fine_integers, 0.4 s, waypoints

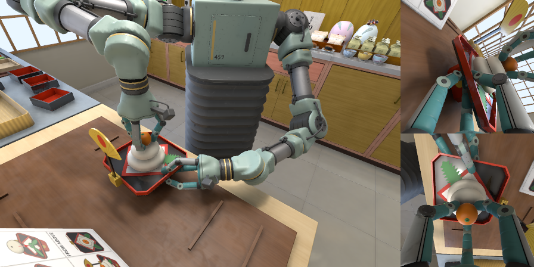R 405 -284 157, 1 0 -100, 44 -90 1, 33, tips 0 -24 145, 20 12 145, -22 13 145. L 454 -226 74, -5 -99 -12, -1 -12 99, 0, tips 0 12 144, 5 -4 148, -4 -4 145. Base. Camera 816 -183 515, -77 10 -63, 8 100 5
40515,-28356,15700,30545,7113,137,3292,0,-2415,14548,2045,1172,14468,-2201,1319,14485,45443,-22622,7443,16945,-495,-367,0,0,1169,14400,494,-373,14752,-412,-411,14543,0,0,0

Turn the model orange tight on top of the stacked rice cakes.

40478,-28369,14315,30569,7112,110,1820,0,-447,13585,-309,-173,13110,252,-119,13123,45452,-22682,7383,16950,-491,-375,3903,0,-1350,12767,-3234,1818,10932,2757,1601,11248,3,1,3
